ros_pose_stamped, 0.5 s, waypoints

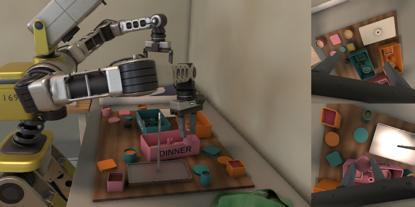R 502 -139 906, 7 -12 -99, -87 -49 0, 36. L 460 280 1049, 0 0 -100, 87 -50 0, 110. Base. Camera 260 -951 1310, 15 93 -34, 99 -15 2
right_pose: {position: {x: 0.5021, y: -0.1385, z: 0.9060}, orientation: {x: 0.860, y: -0.505, z: 0.062, w: 0.035}}
right_gripper: {position: 0.0364}
left_pose: {position: {x: 0.4603, y: 0.2796, z: 1.0487}, orientation: {x: 0.865, y: 0.501, z: -0.001, w: 0.001}}
left_gripper: {position: 0.1100}
base: {forward: 0.0000, left: 0.0000, turn_left: 0.000}

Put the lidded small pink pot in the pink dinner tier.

right_pose: {position: {x: 0.4615, y: -0.1003, z: 0.9104}, orientation: {x: 0.791, y: -0.607, z: 0.054, w: 0.042}}
right_gripper: {position: 0.0006}
left_pose: {position: {x: 0.4604, y: 0.2796, z: 1.0486}, orientation: {x: 0.865, y: 0.501, z: -0.001, w: 0.001}}
base: {forward: -0.0002, left: 0.0000, turn_left: 0.000}
